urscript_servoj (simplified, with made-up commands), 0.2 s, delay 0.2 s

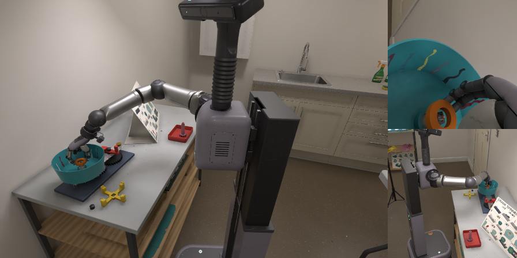R joints 97 41 69 85 -99 -39 25, 612 -105 127, 1 0 -100, 90 43 1, 36, tips 13 14 104, 20 63 105, 5 63 105, -8 37 47. Torso joints 791. Base. Camera 136 623 688, 0 -88 -47, -100 -1 3
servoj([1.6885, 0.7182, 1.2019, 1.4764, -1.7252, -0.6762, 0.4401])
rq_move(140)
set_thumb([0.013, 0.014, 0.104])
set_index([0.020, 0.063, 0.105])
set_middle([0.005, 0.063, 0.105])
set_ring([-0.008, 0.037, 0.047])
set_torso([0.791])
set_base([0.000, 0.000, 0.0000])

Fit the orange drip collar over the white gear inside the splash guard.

servoj([1.6844, 0.7179, 1.1964, 1.4787, -1.7332, -0.6684, 0.4477])
rq_move(187)
set_thumb([0.014, 0.024, 0.103])
set_index([0.020, 0.057, 0.104])
set_middle([0.005, 0.059, 0.104])
set_ring([-0.008, 0.036, 0.047])
set_base([0.000, 0.000, -0.0003])
